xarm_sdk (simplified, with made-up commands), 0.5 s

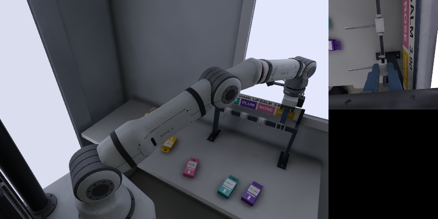R 764 -245 1052, -1 0 -100, 98 18 -1, 14. Base. Camera -60 -382 1594, 58 58 -57, 69 -72 -4
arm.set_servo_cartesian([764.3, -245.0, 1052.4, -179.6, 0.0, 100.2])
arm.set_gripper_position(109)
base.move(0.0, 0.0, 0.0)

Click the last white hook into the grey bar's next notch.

arm.set_servo_cartesian([765.0, -245.0, 1039.3, -179.6, 0.0, 100.2])
arm.set_gripper_position(1)
base.move(0.0, -0.1, 0.0)
